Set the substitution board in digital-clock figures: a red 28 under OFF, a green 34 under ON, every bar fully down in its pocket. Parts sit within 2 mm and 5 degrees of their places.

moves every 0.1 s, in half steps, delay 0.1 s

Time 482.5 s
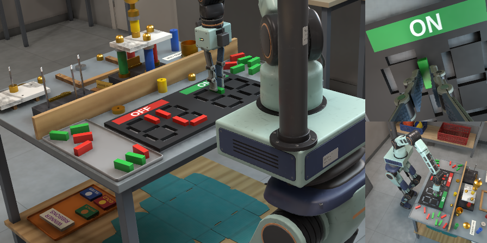C526 R512676677500600500574500567015e536546617

hold
hold
hold
hold
R496478497500498500500
R487458493
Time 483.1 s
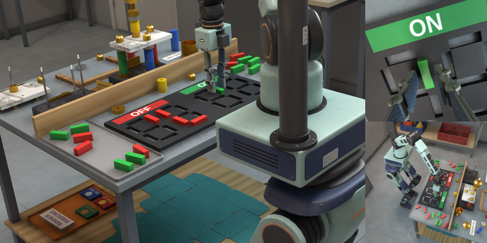C526 R512676677500600500574500567030e536547618

R462458479500494500500
R433472462500490500500
R413486453500488500500
R405496447500486500500
R403500447500486500500
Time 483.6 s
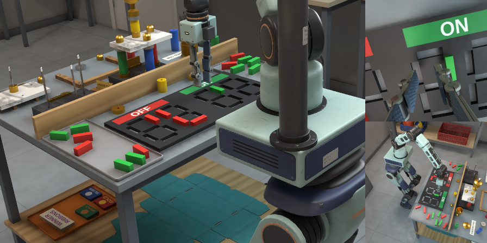C526 R499668670500600500569500572030e530541611

R400500446500486500500
R400500446500486500500
R402500445498486501500
R403500447498486501500
R403500447500486500500
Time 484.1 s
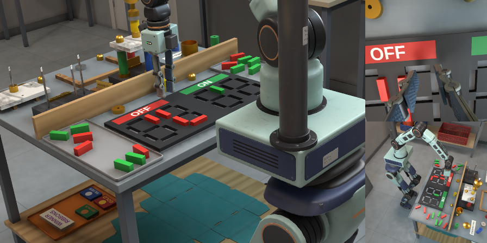C526 R472668655500600500559500581030e517541606

R400500446500486500500
R403500447501488502500
R402500449501488502500
R402500449500486500500
R398500451500486500500
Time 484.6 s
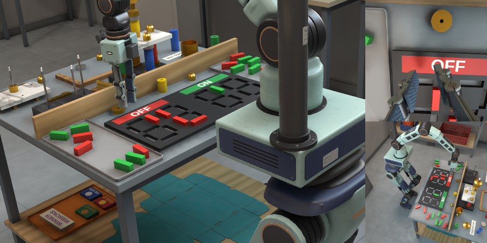C526 R445668641500600500548499588030e502545600

R398502454501486502500
R398502456501486502500
R399502457500486500500
R406502461500488500500
R416506464501490502500
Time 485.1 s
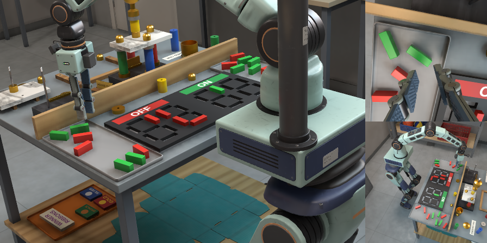C526 R417668628501600501536499593030e487557595

R434512473499492503500
R451516480499494503500
R472514490501496502500
R488510495
R497506499
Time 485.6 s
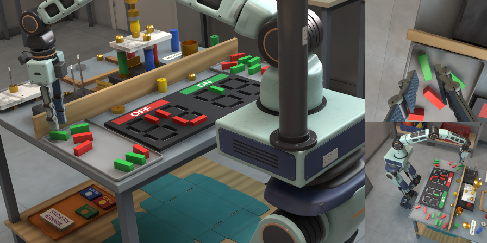C526 R401671621500600500529500596030e477570591

R498502501
hold
hold
R501512502
R499522503
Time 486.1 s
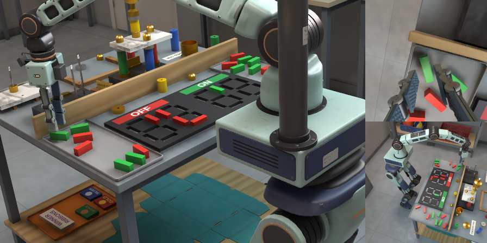C526 R400672621500600501529499596030e477570591

R499528503
R500524500500500500479
R500514500
R500506500
hold
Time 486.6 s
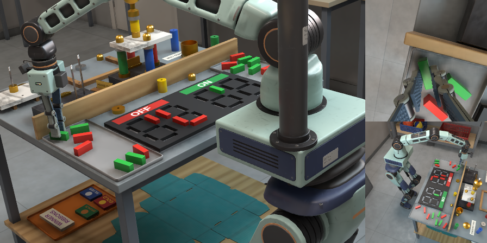C526 R400677622500600501529499596016e476574591

hold
R500480500
R504458500500502500493
R522444509500504500500
R549448520500506500500e540438517
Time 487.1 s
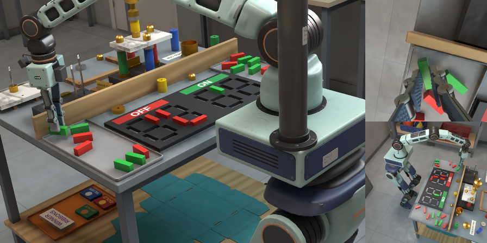C526 R401672622500600501530499595015e477571591

R573468532498510501500
R590486539497512499500
R597496540499512498500
R597498540499512498500
R598500542499512498500
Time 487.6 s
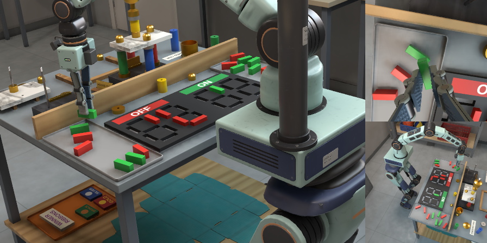C526 R423666631500600501539500592015e490554596

R594500544499512498500
R594500546499512498500
R594498548500510500500
R594500551500510500500
R590500553499512498500
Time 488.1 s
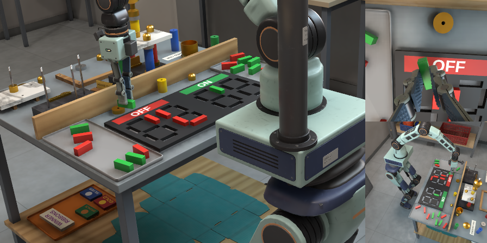C526 R449666643499600500549500587015e505544601

R590500553501512497500
R593500554501512497500
R590500553500512500500
R588500554500512500500
R591500554500512500500
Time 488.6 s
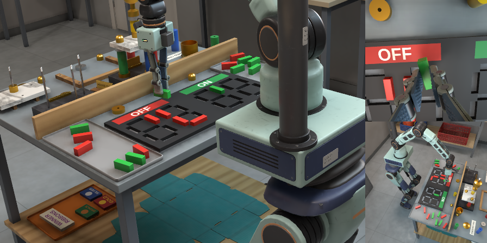C526 R472666656500600500557500582015e517540606

R591500554500512500500
R590500553500510500500
R593500554501510497500
R590500553501512497500
R586502553500512500500
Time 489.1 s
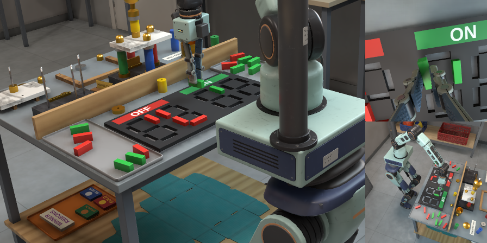C526 R499666672500600500567500575015e530541611

R584504549500510500500
R574508543500510500500
R555512532502508499500
R536518522502504499500
R518518513
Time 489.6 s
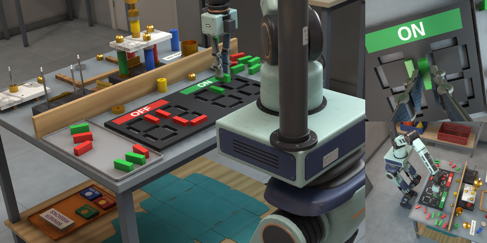C526 R518667683500600500573500569015e539545616

R506514504
hold
R499502498
hold
hold
R500502500
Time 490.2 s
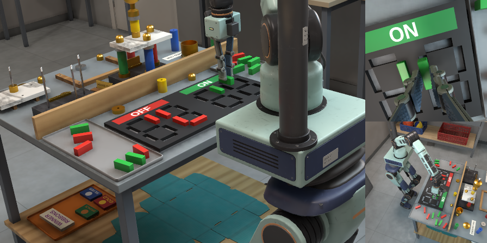C526 R520670685500600501573499568015e540546618

R498508501500502500500
R498510501
R500510500
R500510500
R500510500
